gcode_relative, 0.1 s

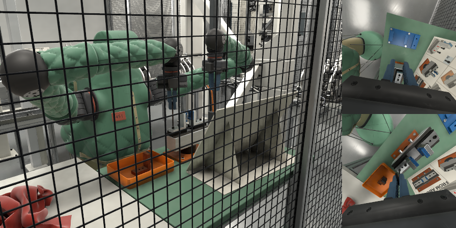R 480 6 1036, 0 0 -100, 53 85 0, 4. L 457 276 1066, 0 0 -100, 100 0 0, 22. Camera 1281 -689 1310, -73 63 -28, 66 75 -2

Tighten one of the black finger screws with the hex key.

T1 G91 G1 X0.0 Y-2.4 Z0.0 A0.0 B0.0 C12.2 S0.2
T2 G91 G1 X0.1 Y-0.1 Z0.0
